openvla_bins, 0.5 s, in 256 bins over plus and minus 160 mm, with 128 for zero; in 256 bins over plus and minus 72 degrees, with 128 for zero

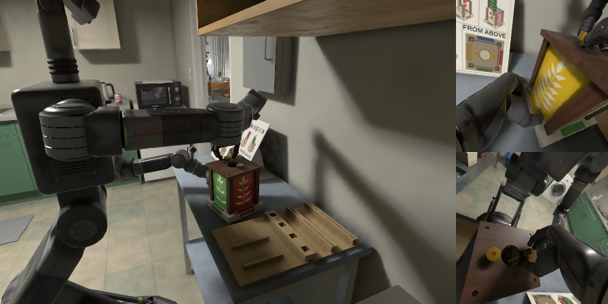R -3 16 947, 3 94 35, -99 6 -9, 32, tips 15 23 124, 24 70 125, 6 70 125, -10 41 66, -22 39 59. L -18 155 1033, 45 81 -37, -82 22 -52, 38, tips 17 -10 124, 16 -83 126, 6 -44 73, -10 -40 65, -21 -39 58. Base. Camera 540, -2 -94 -35

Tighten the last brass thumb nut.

128 128 128 128 128 128 66 128 131 128 128 126 128 128 125 128 128 128 128 128 128 128 128 128 128 128 128 128 106 128 128 128 128 128 128 128 128 128 128 128 128 128 128 128 128 128 128
